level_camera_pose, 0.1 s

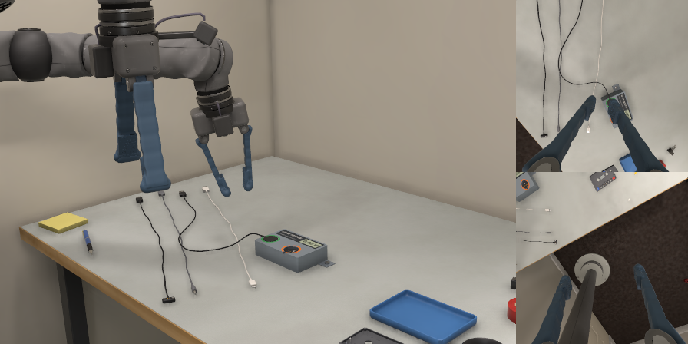R -154 246 833, 0 100 0, 39 0 -92, 124. L -59 423 1286, 17 98 8, 97 -18 17, 26. Camera 557, -1 30 96, 100 4 0
R461561458500600500539500408124 L485606572517598508597482517026

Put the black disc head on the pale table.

L489612570518598511591480536026
